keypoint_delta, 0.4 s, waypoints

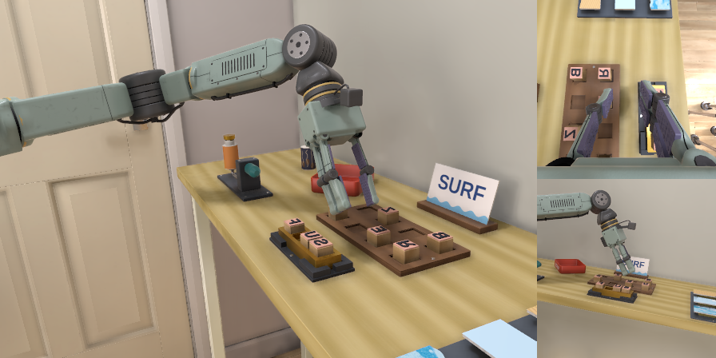R 112 209 594, 18 85 -49, -93 -1 -36, 42. Camera 303, -2 28 96, 100 7 0

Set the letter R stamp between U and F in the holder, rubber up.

R561514465501499499501500500
